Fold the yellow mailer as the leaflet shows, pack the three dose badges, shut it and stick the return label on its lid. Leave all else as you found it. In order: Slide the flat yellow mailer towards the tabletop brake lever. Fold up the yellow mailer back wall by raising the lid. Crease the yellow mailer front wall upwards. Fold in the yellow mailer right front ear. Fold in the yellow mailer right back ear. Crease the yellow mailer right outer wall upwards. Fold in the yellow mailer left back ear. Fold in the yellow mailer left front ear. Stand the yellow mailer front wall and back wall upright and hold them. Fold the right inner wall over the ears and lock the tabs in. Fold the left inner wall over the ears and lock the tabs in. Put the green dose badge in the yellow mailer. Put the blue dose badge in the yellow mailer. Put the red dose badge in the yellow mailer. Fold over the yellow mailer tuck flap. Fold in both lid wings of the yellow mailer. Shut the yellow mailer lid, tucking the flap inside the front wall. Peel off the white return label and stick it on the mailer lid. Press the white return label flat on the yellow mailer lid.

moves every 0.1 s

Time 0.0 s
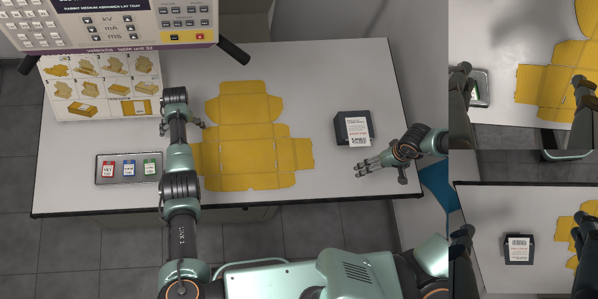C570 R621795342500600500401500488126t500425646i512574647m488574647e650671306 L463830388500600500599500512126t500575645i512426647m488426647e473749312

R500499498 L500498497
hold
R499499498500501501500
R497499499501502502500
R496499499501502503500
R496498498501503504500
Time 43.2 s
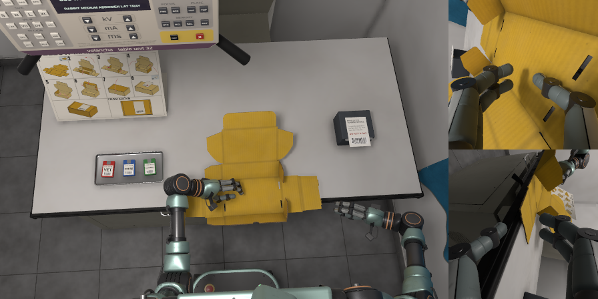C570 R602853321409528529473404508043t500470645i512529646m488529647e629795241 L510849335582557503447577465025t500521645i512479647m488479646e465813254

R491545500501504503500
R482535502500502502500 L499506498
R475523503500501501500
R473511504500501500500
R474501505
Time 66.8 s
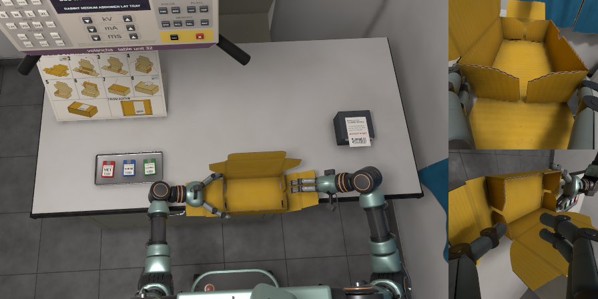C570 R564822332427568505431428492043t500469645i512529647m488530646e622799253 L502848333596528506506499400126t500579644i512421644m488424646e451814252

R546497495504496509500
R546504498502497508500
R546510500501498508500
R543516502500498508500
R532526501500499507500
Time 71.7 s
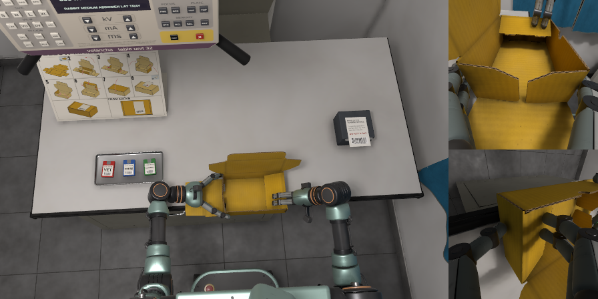C570 R552844328445583509417446489045t500469646i512532647m488529646e593814245 L502848333596527506506500400126t500579644i512421644m488423645e451814252

R501500499i500497500
hold
R499500499500500499500i500496499
R498503499500500495500
R497506499501501490500i500496499
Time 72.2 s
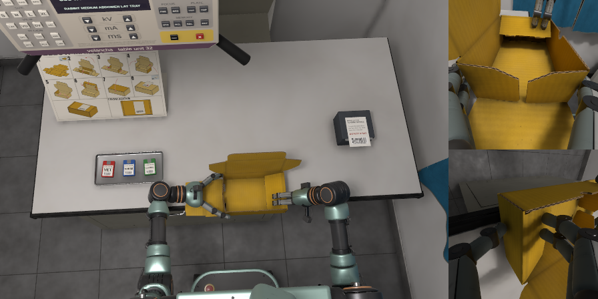C570 R552845328448585509415449489044t500469646i512531647m488530646e591814245 L502848333596528506506500400126t500579644i512421644m488423645e451814252

R496508500501502488500i500496500
R496508500501502488500
R497507500501501488500
R497507499501501488500
R497507499501501487500
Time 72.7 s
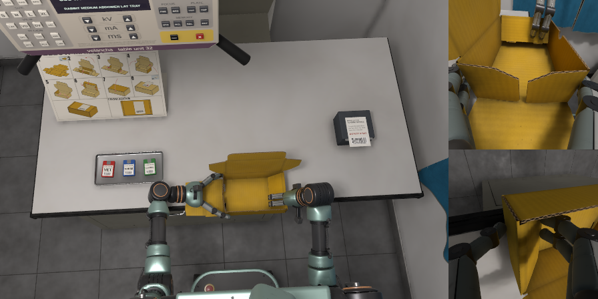C570 R550849328467594512406468491043t500469646i512529646m488530646e573816244 L502848333596528506506500400126t500579644i512421644m488423645e451814252

R497506499500502488500
R499504500500501492500
R500501500t500501500
hold
Ri500499500
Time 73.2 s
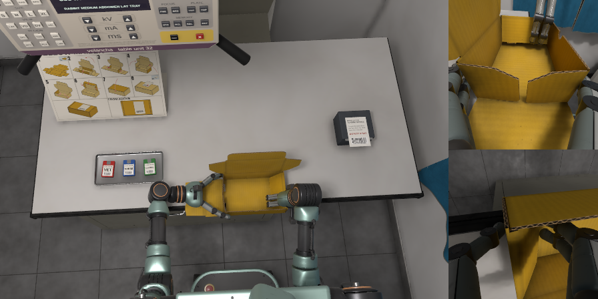C570 R550851328479597512402480492043t500469646i512528646m488530646e562815244 L502848333596527506506500400126t500579644i512421644m488423646e451814252

Rm500496500
R502500499
R503500499500500501500i500500501m500495500
R504500500500500502500i500499500m500501500
R505500500500500503500t500509498i500493499m500494499
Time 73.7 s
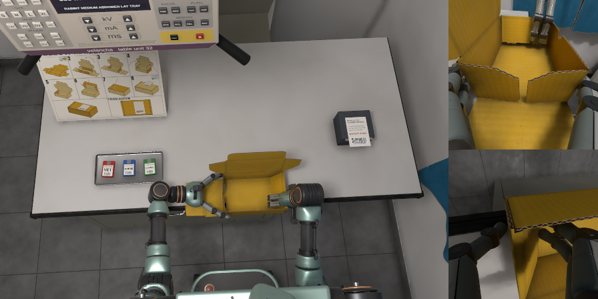C570 R551851328477596512403477492042t500470646i512529647m488528647e565815244 L502848333596527506506500400126t500579644i512421644m488423646e451814252

R505500500500500503500t500518494i500486496m500487496
R505500499500499504500t500523491i500480494m500481494
R504499499500499505500t500518493i500484495
R503499500500499506500t500517494i500486496m500486496
R504499500500499507500t500516495m500486496
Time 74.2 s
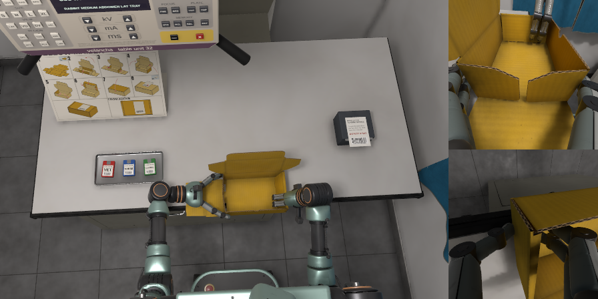C570 R553851328468594511405469491021t500482642i512520645m488519645e574816244 L502848333596527506506500400126t500579644i512421644m488424646e451814252

R505499499500499508500i500485496m500485496
R505499499500499509500t500515495i500484495m500483495
R505499499500499510500t500515495i500482494m500482494
R503499499500499507500
R501500499500499504500t500515494i500483493m500482493
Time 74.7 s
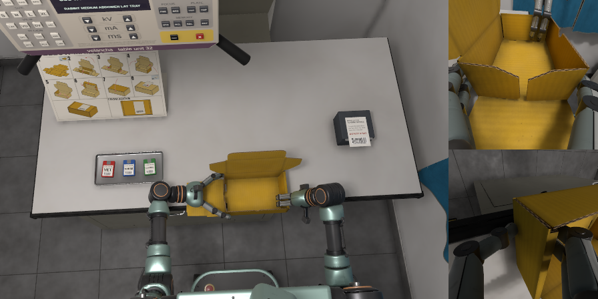C570 R554851328455589510411456489013t500485642i512516645m488516645e587815244 L502848333596528506506500400126t500579644i512421644m488424646e451814252

R499499499t500516494i500484494
R499499499500500500500
R498499499500501493500
R496500499501502487500t500516493m500486494
R495500500501502484500
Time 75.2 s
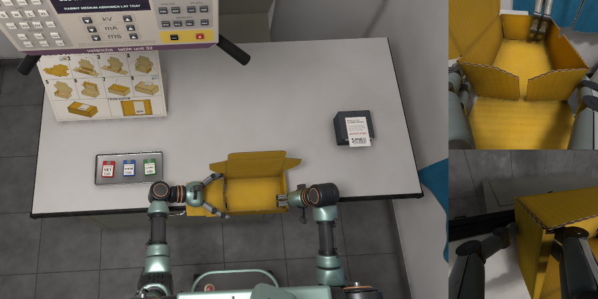C570 R554852328466594512406467491007t500487643i512511644m488511644e581816244 L502848333596528506506500400126t500579644i512421644m488424646e451814252

R496500499501502484500
R497499499500502490500t500518492i500490497m500489496
R499499499500501496500
hold
Rt500520490m500489496
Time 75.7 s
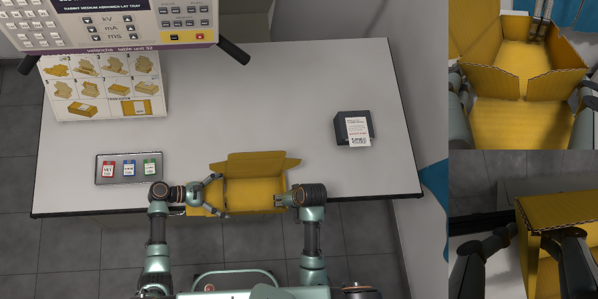C570 R554852328478597512402479493006t500486644i512510644m488510644e568816244 L502848333596528506506500400126t500579644i512421644m488424646e451814252

Rt500515493i500493497m500492497
Rt500505498i500498499m500497499
Rt500499500i500501500m500501500
Rt500498500i500502500m500502500
R500499499t500498499i500503500m500503500
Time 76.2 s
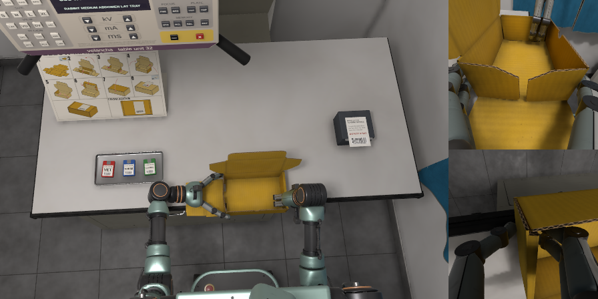C570 R553852328478597512402479493011t500483645i512511644m488511644e568816244 L502848333596527506506500400126t500579644i512421644m488424646e451814252

Rt500497499i500504500m500504500
Rt500487501i500515502m500514502
Rt500484501i500515502m500515502
Rt500490501i500513502m500513502
Rt500497500
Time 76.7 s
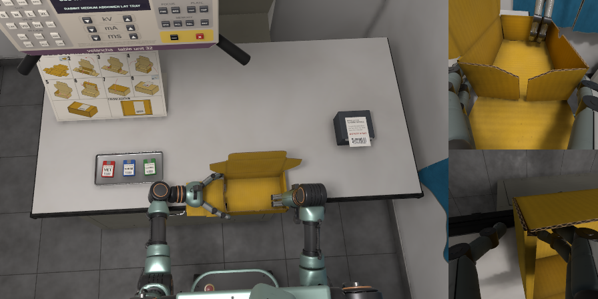C570 R553852328478597512402479493041t500469645i512527646m488527646e568816244 L502848333596527506506500400126t500579644i512421644m488424646e451814252

R501499499500500501500
R502494502500499507500
R504488504500497514500i500501500m500501500
R504487505499497518500
R503488504499497519500
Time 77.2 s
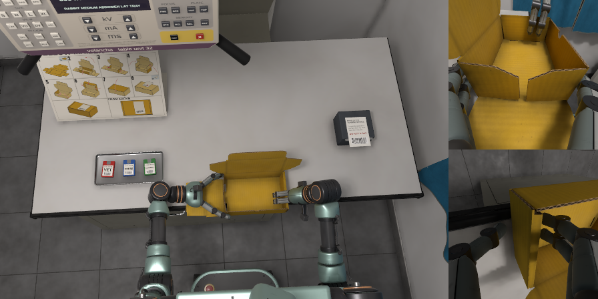C570 R554848330458590510409459490043t500469645i512529646m488529646e582815247 L502848333596528506506500400126t500579644i512421644m488424646e451814252

R502488505499497519500
R501486506499497519500
R502484507499498519500
R504485507498498518500
R506491507496498516500
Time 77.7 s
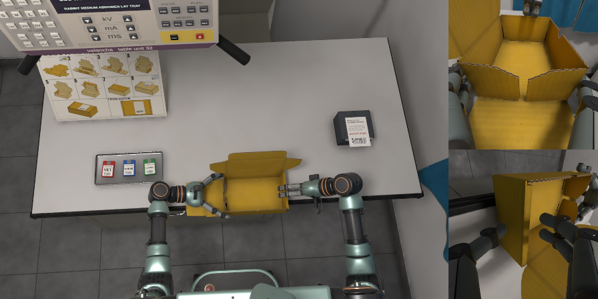C570 R555840334430571505429431488043t500469645i512529646m488529646e602810252 L502848333596528506506500400126t500579644i512421644m488424646e451814252

R507497506493499513500
R508500504491499512500
R508500504491499512500
R505500502494500507500
R501499500498500502500
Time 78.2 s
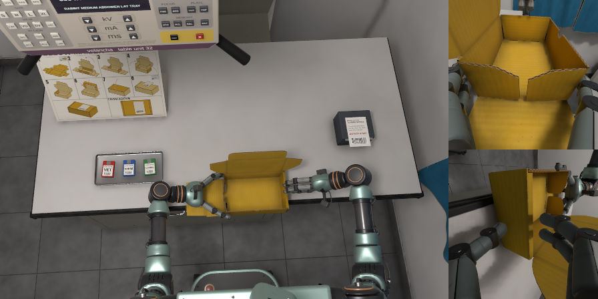C570 R559840336418557496443418497043t500469645i512529646m488529646e607807259 L502848333596528506506500400126t500579644i512421644m488424646e451814252

hold
R499499498
R500501498
R501506499
R502511499
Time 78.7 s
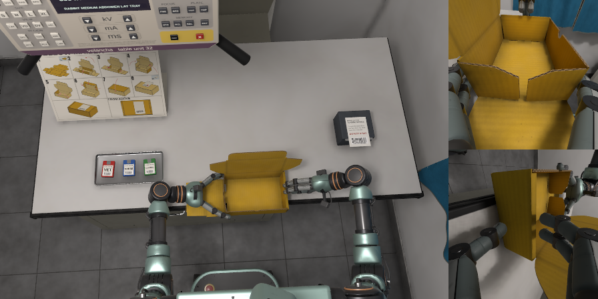C570 R559842336418557496443418497043t500469645i512529646m488529646e606807259 L502848333596528506506500400126t500579644i512421644m488424646e451814252

R500511499
R498510499
R498511499
R497513499
R496515498i500493500m500494500
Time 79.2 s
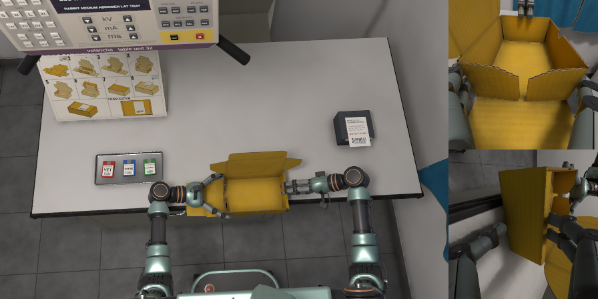C570 R558847336417556496444417497049t500469645i512536647m488536647e605808260 L502848333596527506506500400126t500579644i512421644m488424646e451814252

R497514498i500490500m500490500
R499506499i500492500m500492500
Lm500501500
Rt500494502
hold
Rt500493502i500497499
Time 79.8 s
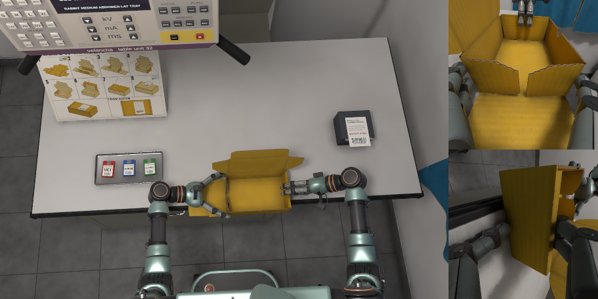C570 R558849336418557496443418497038t500473644i512528647m488528647e603808259 L502848333596527506506500400126t500578644i512422644m488425646e451814252

Rt500492502
Rt500491502i500498499
hold
R500502499t500490502m500498499
R499498499t500489502i500500499m500499499
R497494499i500501500
R496490499t500490502m500502500
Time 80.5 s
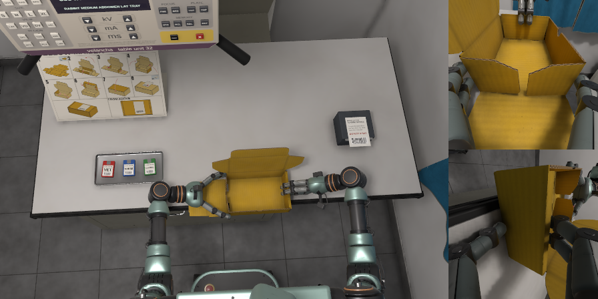C570 R557847336418557496443418497043t500467646i512527646m488527646e603809259 L502848333596528506506500400126t500578644i512422644m488425646e451814252

R495489498i500502501
R495490498500499500500t500500499m500503501
R495492499t500506499
R495493499t500507499i500501500m500501500
R495495499t500506499
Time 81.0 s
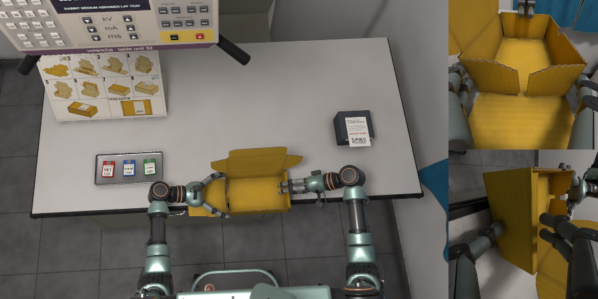C570 R555843336419558495442418497047t500465646i512529647m488529647e603809259 L502848333596528506506500400126t500578644i512421644m488424646e451814252

R496497499t500506499
R498497499t500506499
R502494499t500506499
R507491500t500506499
R511492500
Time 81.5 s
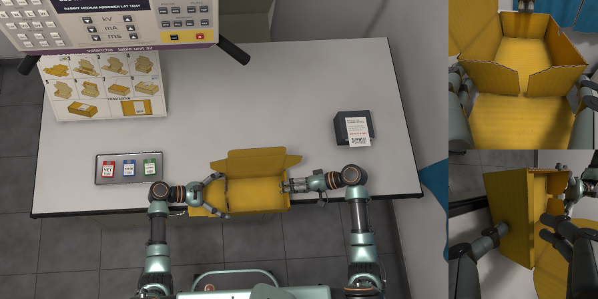C570 R556841336418558495443418497041t500472645i512529647m488529646e604808259 L502848333596528506506500400126t500578644i512421644m488424646e451814252

R512495500t500501500
R508497499t500498500
Rt500497501
hold
hold
R504502500
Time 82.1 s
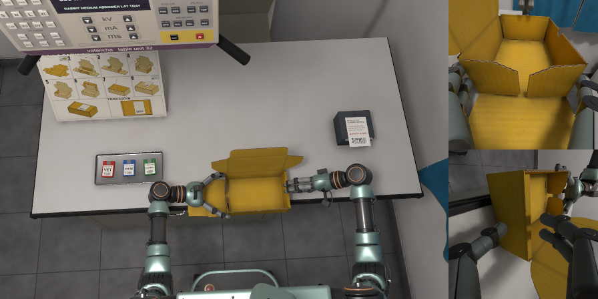C570 R559840336418557495443418497043t500470646i512529647m488529646e607807259 L502848333596528506506500400126t500578644i512421644m488424646e451814252

R507504500
R505506500
R501507499
R499508499
R499507499
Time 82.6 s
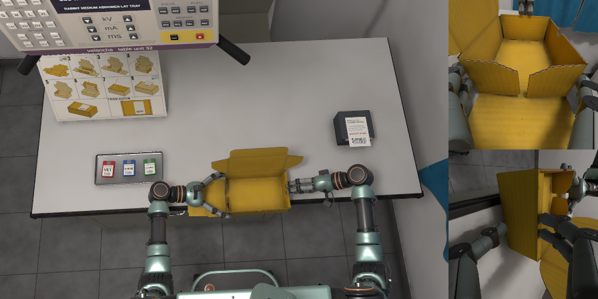C570 R561843337418557495443418497044t500469646i512530647m488530646e607807260 L502848333596528506506500400126t500578644i512421644m488424646e451814252

R499507499
R499508499
R499507499i500496500m500496500
R498506499i500493500m500494500
Ri500491500m500492500
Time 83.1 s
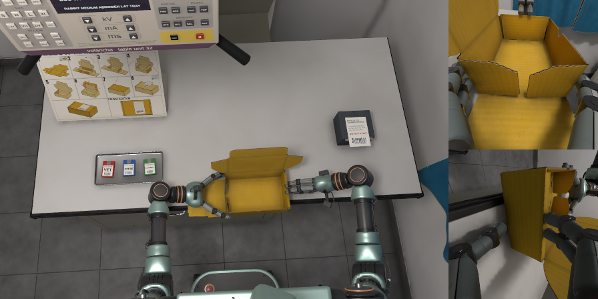C570 R562845337417556495444417496049t500469646i512535647m488535647e606807260 L502848333596528506506500400126t500579644i512421644m488424645e451814252

Ri500490500m500491500
Ri500489500m500490500
Ri500488500m500489500 L501499500
Ri500488499m500488500 L502499500
Ri500487499m500488499 L503499500
Ri500487498m500488499 L504499500
Ri500487498m500488499 L505499500
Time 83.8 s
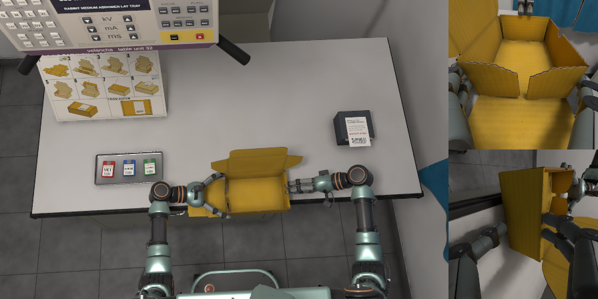C570 R561844337417555495445417496046t500469646i512532647m488532647e607807261 L503848333596528506506500400126t500579644i512420643m488424645e452814252

Ri500486498m500487498 L505499499
hold
Ri500486498m500487498 L503500500
Ri500486498m500487498 L503500500
Ri500486498m500487498
Ri500485498
Rm500486498 L504500499
L505500499
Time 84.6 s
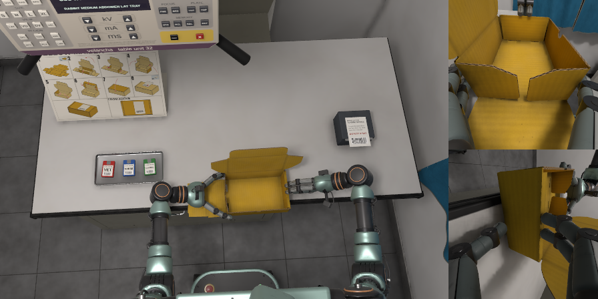C570 R561844337417555495445417496044t500469646i512531647m488531647e606807261 L504848333596528506506500400126t500579643i512420643m488423645e452814252

Ri500485497 L505499500
R499508499i500485497 L506499500
Ri500485497 L506500499
L506500499
R499509498m500487498
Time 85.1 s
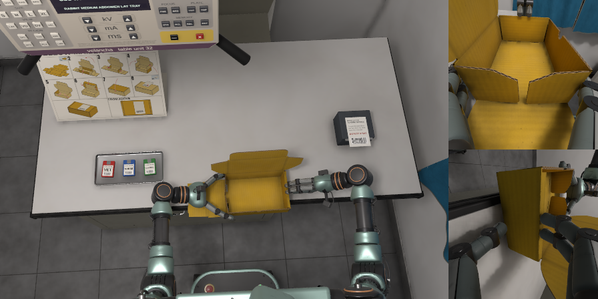C570 R561844337417555495445417496043t500469646i512530646m488530646e606807261 L505848333596528506506500400126t500580643i512420643m488422645e453814252

R499511498i500485498
hold
R500512499
R500513499m500486498
R499514498
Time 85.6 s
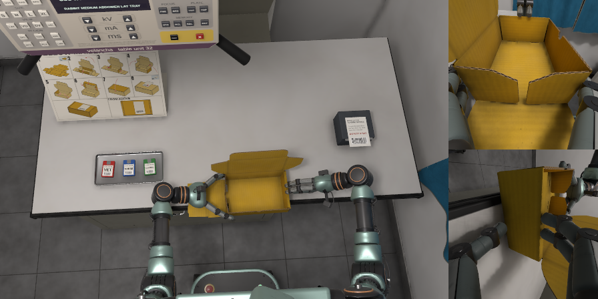C570 R561844337416555495445416495045t500469646i512531647m488531647e606807261 L505848333596528506507500400126t500580643i512419643m488422645e453814252

Ri500483497
hold
Ri500482497
hold
Ri500481497m500483498
Rm500483497
Ri500480496
hold
Rm500482497 Lt500497501i500503501m500503501
R499511498i500480496 L504500501t500499500i500501500m500501500
R499509498i500479496 Lt500501500i500499500m500499500
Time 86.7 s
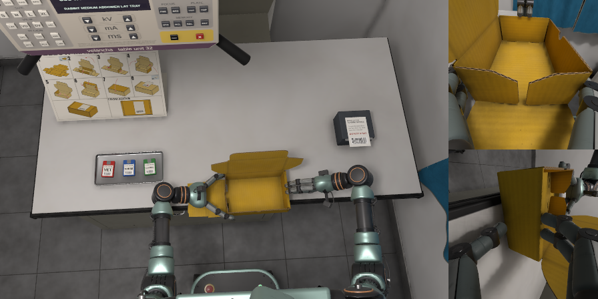C570 R561844337416555495446416496044t500469646i512531646m488530647e606807261 L505848333596527506507500400126t500580643i512419642m488422644e454814252

R499507498m500482497 L504501500t500503499i500498499m500498499
R500506498 L504501500t500503498i500497498m500497498
R501505499 Lt500503497i500497497m500496497
R501505499 L503501500500499500500t500511491i500489492m500488491
R501505499m500487497 Lt500512490i500487490
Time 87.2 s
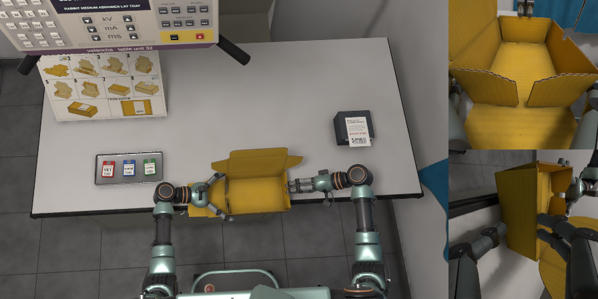C570 R561843337417556495445417496039t500469646i512526646m488526647e607807260 L507848333596527507507500400126t500590636i512410637m488413638e454814252

Ri500486497m500488497 Lt500508493i500492494m500492494
Rm500489497 Lt500502499i500500499m500497498
Ri500488497m500490497 Lt500499501i500502501
Rm500491498 Lt500498502
Ri500489497m500492498
Ri500490497m500493498
Ri500490497m500493498
R501506499499500499500t500505500i500493499m500495499 L498500500t500496503i500504503m500504502
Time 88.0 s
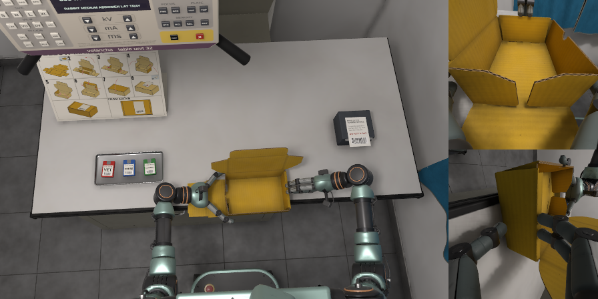C570 R561843337417556495444417496040t500469646i512527646m488527646e607807260 L507848333596527507507500400126t500593634i512408635m488408635e455814252

R500506499499500502500t500506500i500498500m500499500 L490500499t500488509i500512509m500511508
R499505499499500506500i500499500m500500501 L481499498t500488508i500511508m500512508
R498504499499500508500t500504498i500495499m500495499 L476498496t500487508i500512508m500511508
R497503499500500509500m500494499 L475498493t500488505i500513506m500512506
R496502499500500509500 L478496489t500491503i500512504m500512504
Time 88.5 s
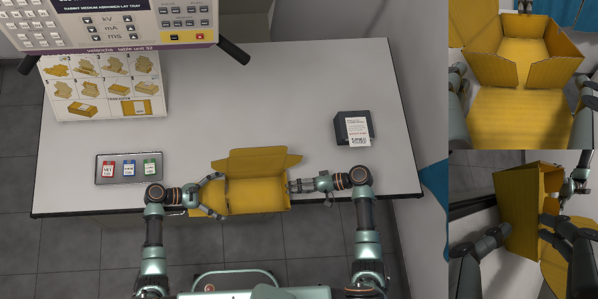C570 R560844337411545494455411497035t500477644i512528646m488528646e606807262 L497848332596528507507500400126t500577644i512423645m488422644e447814250

R496501499499500509500 L481494487t500493501i500511502m500512502
R496501499499500509500 L489495491i500513501m500512501
R497501500499500508500 Lt500497500i500512500m500512500
R498501500500500505500t500501500i500496499m500496499 Lt500494500i500511500m500512500
Lt500490500i500511500m500512500
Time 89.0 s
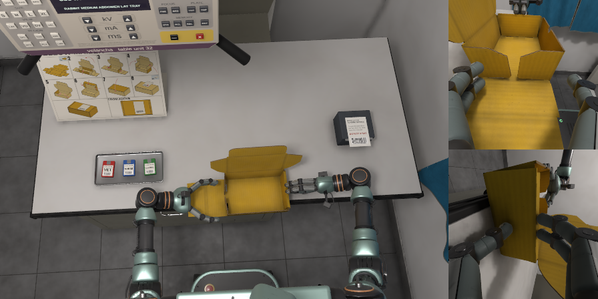C570 R559844337405531493469405498031t500477644i512526646m488525646e604807264 L492846328596527507507500400109t500568646i512442647m488442647e443814246

Rt500502500i500496500m500496500 Lt500490500i500511500m500512500
Ri500496500 Lt500491500i500511500m500512500
Lt500492500i500511500m500512500
Lt500491500i500511500m500512500
L499500500t500491500i500512500m500512500
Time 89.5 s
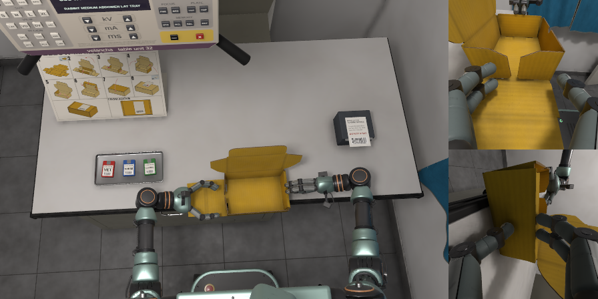C570 R559844337405531493469405497029t500479644i512525646m488525646e604807264 L492846328596527507507500400077t500553646i512459647m488460647e443814246

Lt500490500i500512500m500512500
Lt500490500i500512500m500512500
L499499499t500490500i500513500m500512500
Lt500489500i500513500m500512500
Lt500488500i500506500m500505500
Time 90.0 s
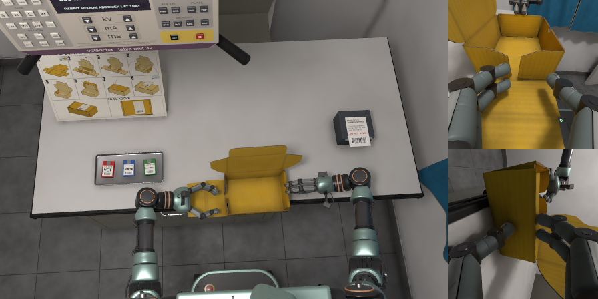C570 R559844337405531493469405497029t500479644i512525646m488525646e604807264 L492846328596527507507500400044t500538646i512477647m488477647e443814247

Lt500488500i500505500m500505500
Lt500488500
Lt500494500m500501500
Lt500494498i500506498m500506498
R499501499 Lt500495500i500501500m500501500
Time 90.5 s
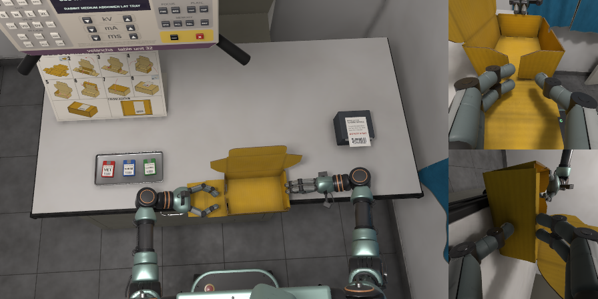C570 R559844337405531493469405497029t500479644i512525646m488525646e604807264 L492846328596527507507500400024t500524645i512482647m488482646e443814247

R498501499 L498500499t500493498i500505498m500505498 B500499500
R496501499 L497500499t500500501i500498501m500498501 B500498500
R495501498 L496499499t500499501 B500496500
R494501498 L494499499t500500501i500497501 B500494500
R493501498 L493499499 B500493500
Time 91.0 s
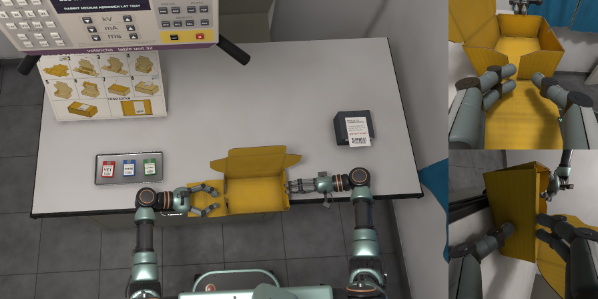C570 R559844337405531493469405497029t500479644i512525646m488525646e605807264 L491846328596527507507500400020t500519646i512483647m488483647e443814247

R492501498 L492499499 B500492500
R490501498 L491499499 B500491500
R489501498 L489500499 B500490500
R488501498 L489500499 B500489501
R486501498 L488499498 B500488501
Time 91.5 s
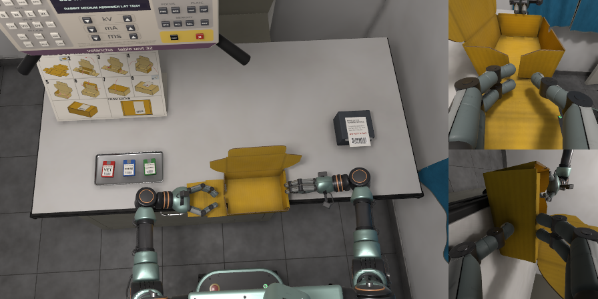C570 R558844337405531493469405497029t500479644i512525646m488525646e607808263 L491846328596527507507500400020t500519646i512482647m488482647e444813247

R485501498 L486499498 B500486500
R485501498 L485500498 B500486500
R484501498 L485499499 B500485500
R484501497 L485499499 B500485500
R483501497 L484499498 B500484500
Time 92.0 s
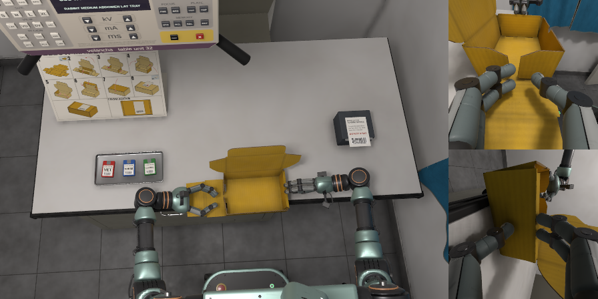C570 R558844337405531493469405497029t500479644i512525646m488525646e610810263 L491846328596527507507500400020t500519646i512482647m488482647e446811248

R482501497 L483500498 B500484501
R482501497 L483499498 B501483501
R482501498 L483499498 B501483500
R483501498 L484499499 B500484500
R483501498 L484500499 B500484500
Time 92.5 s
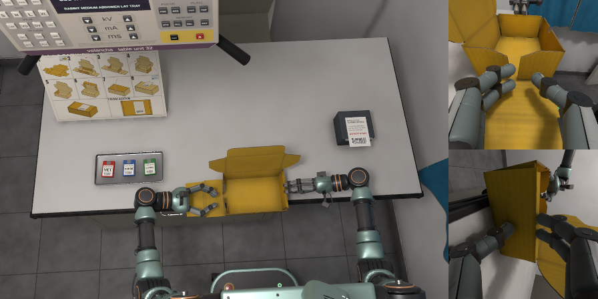C570 R558844337405531493470405497029t500479644i512525646m488525647e612812262 L491846328596527507508500400020t500519646i512482647m488482647e449809249

R483500498 L483499498 B500484500
R484501498 L484499499 B500484500
R484501498 L485500499 B500485500
R484501498 L486499498 B500485501
R485501498 L486499498 B500486501
